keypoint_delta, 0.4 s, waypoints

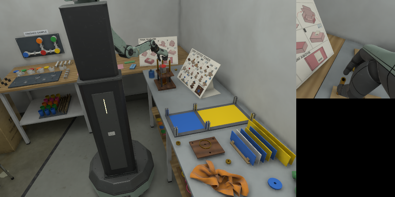R 92 765 1888, -5 93 37, 99 0 14, 16, tips 20 32 148, 20 81 150, 8 53 89, -13 48 80. Base. Camera 885, -4 54 84, 100 7 0

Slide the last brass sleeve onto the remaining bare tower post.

R500512501507500501493500499t500505500i501495500m500499499r500500500 B500500500
